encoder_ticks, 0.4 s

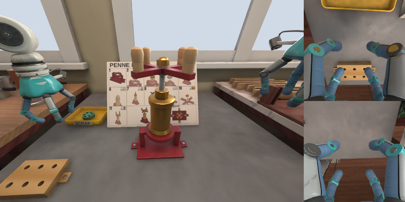R joints 84 82 -83 124 -83 78 13, 377 -316 211, -1 -1 -100, -70 -72 1, 67, tips 0 -40 123, 40 0 123, 0 40 123, -41 0 123. L joints 71 69 -81 107 -94 72 11, 437 306 116, 0 -1 -100, 73 -68 1, 59, tips 0 36 123, 36 0 123, 0 -36 123, -36 0 123. Torso joints 447. Base. Head 0 28. Camera 168 0 308, 88 0 -47, 0 -100 0
3006,2981,1101,3458,1099,2934,2193,67,0,-40,123,40,0,123,0,40,123,-41,0,123,2858,2829,1124,3270,984,2872,2173,59,0,36,123,36,0,123,0,-36,123,-36,0,123,447,0,0,2048,2047,2367

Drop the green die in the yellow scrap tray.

done
